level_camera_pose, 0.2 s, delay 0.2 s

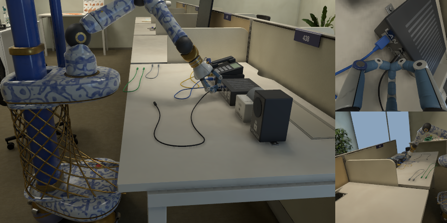R 222 413 1287, 59 81 -2, 37 -29 -88, 1, tips 0 -10 133, 6 2 130, -6 6 134. Base. Camera 1195, 0 37 93, 100 0 0
R555603572559581498537471412001t500500500i500500500m500500500 B500500500

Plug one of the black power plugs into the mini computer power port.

R558603572562578497535469412028t500525476i474486468m531480457
